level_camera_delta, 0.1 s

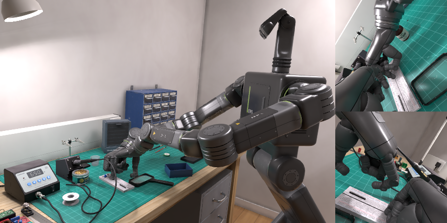R -196 484 1002, -5 90 -44, -64 -37 -67, 0, tips 22 44 80, 17 47 124, 6 44 74, -10 40 66, -22 38 60. L -136 449 949, -13 98 -16, 76 0 -64, 29, tips 16 -17 107, 16 -77 108, 6 -44 74, -10 -40 66, -22 -40 60. Camera 502, 1 18 98, 100 -7 0

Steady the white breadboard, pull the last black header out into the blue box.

R502518500501500499500t500500500i500500500m500500500r500500500l500500500 L490520492500500500501t500500500i500500500m500500500l500500500
